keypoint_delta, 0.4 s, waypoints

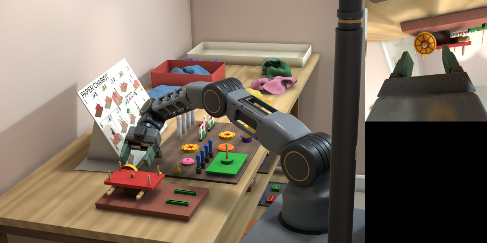R -179 736 1677, -30 50 -81, 94 2 -34, 66. Base. Camera 815, -2 35 94, 100 5 0

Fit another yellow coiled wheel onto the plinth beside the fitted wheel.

R527472527524542511546570561
